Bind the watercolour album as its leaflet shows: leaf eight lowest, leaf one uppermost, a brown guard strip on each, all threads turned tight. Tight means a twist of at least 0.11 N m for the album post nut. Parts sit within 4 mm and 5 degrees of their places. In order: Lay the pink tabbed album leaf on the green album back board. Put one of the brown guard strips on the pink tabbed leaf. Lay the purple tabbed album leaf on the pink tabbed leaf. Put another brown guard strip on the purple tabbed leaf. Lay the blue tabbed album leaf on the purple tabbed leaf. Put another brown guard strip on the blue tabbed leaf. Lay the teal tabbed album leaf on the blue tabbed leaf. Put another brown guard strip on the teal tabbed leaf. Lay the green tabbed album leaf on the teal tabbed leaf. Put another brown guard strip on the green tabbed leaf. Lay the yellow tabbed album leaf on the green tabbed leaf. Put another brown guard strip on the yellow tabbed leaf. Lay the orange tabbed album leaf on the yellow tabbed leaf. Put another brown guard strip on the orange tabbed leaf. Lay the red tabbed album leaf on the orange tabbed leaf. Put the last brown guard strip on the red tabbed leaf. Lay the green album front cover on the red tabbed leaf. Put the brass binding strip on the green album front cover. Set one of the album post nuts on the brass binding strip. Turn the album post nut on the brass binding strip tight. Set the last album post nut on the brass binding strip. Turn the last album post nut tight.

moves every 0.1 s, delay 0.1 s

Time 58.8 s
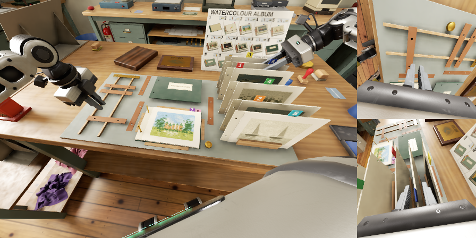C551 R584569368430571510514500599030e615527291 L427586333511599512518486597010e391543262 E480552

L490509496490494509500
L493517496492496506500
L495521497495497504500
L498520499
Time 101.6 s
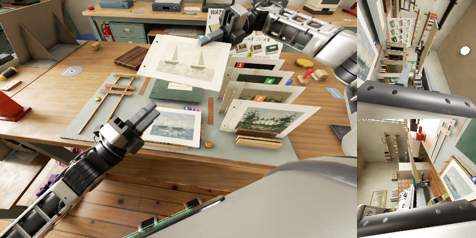C551 R515540352411521460510595528003e598533311 L486557313567476570491403476030e402586225 E480552

L522482525
L521489522
L516493517
L512496511e512502514
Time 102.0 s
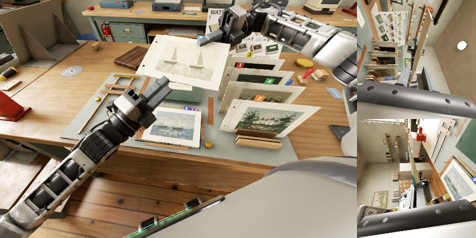C551 R515540352411521460510596528003e598533311 L496549324568473568490404472030e409587239 E480552

L506498506e507502507
R500500500 Le502501502
hold
hold
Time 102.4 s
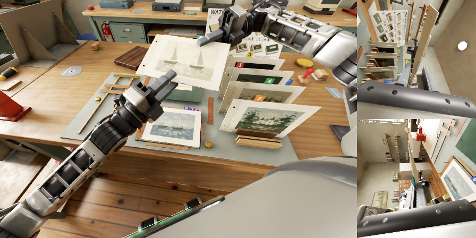C551 R515540353411521460510596528003e598533311 L498549326568473568490404472030e411587241 E480552

hold
L500500500500501500470
hold
hold
hold
